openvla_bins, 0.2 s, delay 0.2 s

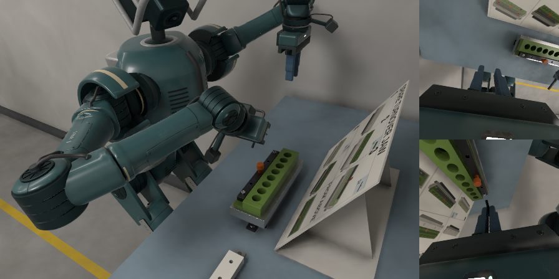R 106 -5 741, 43 25 87, -83 -26 49, 5. L 227 -181 861, 6 82 56, -55 50 -67, 24. Base. Camera 586, -6 -83 -55

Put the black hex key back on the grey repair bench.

128 128 128 128 128 128 0 128 128 128 128 128 128 55 129 119 142
